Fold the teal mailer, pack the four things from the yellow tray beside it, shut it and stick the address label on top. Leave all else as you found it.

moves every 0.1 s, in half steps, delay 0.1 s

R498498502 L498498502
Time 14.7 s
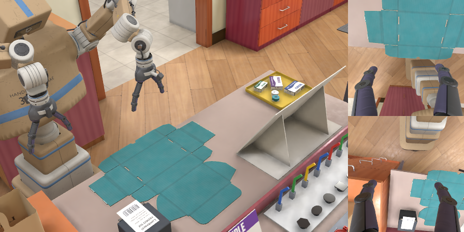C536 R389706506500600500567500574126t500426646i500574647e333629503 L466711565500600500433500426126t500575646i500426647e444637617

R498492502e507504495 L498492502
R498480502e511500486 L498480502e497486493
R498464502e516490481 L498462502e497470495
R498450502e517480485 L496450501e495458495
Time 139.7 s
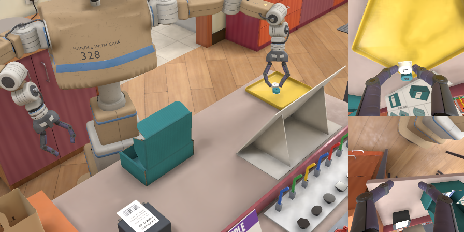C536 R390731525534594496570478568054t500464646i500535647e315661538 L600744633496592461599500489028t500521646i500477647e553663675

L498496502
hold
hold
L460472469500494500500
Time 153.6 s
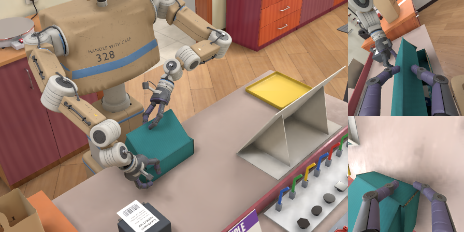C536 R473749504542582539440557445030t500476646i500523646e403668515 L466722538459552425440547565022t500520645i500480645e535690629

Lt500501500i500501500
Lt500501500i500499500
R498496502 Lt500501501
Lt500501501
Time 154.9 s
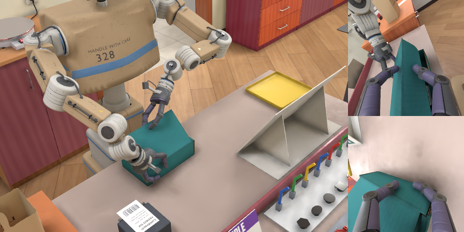C536 R476749508543582539440558445030t500476646i500523647e404668516 L466722538459552425440547565029t500523646i500477646e535690629

R522496529 L486540516474504486500
R525498534 L488544518472504486500
R518498528 L491538514478504489500
R509498516i500499500 L491530512i500501500
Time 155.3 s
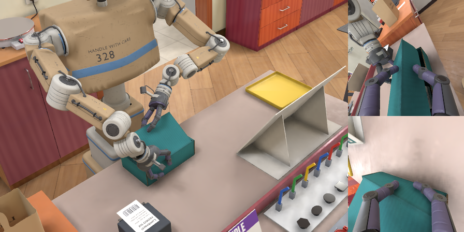C536 R481749512542582539440558445030t500476646i500524647e406668517 L463729540461543419447562558030t500523646i500476646e532702637

R500498508500500500500 L492520510506498501500
L487514514524494511500
L484510515535492518500e501474467
Ri500499500 L484512515539494521500t500502500i500499500e500470463
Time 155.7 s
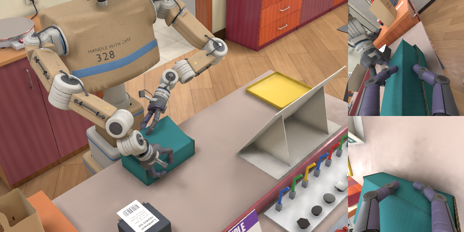C536 R481749513542582539440557444030t500476646i500523647e407668517 L462733542461546420445558560032t500524646i500475646e532703637

L489516512537496520500e499474467
L494516509527498516500e496484479
L497508505514498509500t500501500
Li500503500
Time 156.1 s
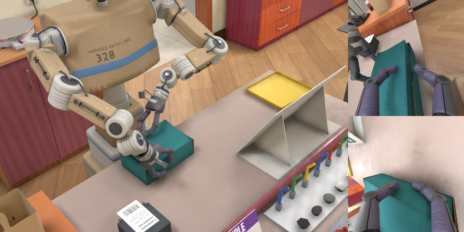C536 R481749513542582539440558445029t500476646i500523647e406668517 L459737545456558432436533569036t500525646i500472647e531698631

R499496504
hold
Li500504499
R497498503 L498500502503500503500
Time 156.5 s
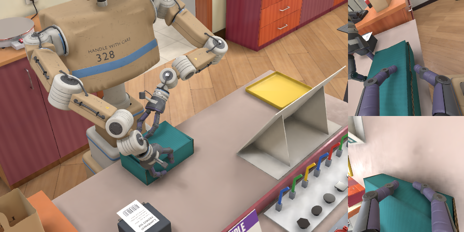C536 R481749513542582539440557445029t500476646i500522647e407668517 L459737545456559432436532569036t500526646i500473647e531698631

R495498503 L498506502507500504500i500504499
L497514503509500506500i500504499
L497520503
L497520503503500503500i500504499
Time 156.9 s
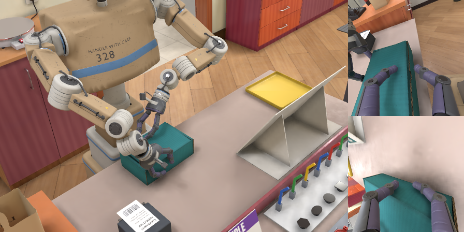C536 R481749513542582539440558445029t500476646i500522647e406668517 L459738545455560434435528571035t500526646i500474647e531698630

L497514503i500504500
R498498502 L497508503
hold
hold
